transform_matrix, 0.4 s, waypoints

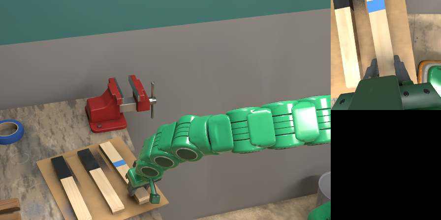R 644 -281 910, 10 -43 -90, -98 -21 -1, 37. Camera 923 836 2012, -25 -78 -58, -96 29 2
matrix: 0.190 -0.977 0.098 0.644 -0.878 -0.213 -0.428 -0.281 0.439 -0.005 -0.898 0.910; gripper: 0.037

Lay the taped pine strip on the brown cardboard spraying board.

matrix: 0.189 -0.977 0.099 0.644 -0.877 -0.213 -0.431 -0.281 0.442 -0.005 -0.897 0.904; gripper: 0.000
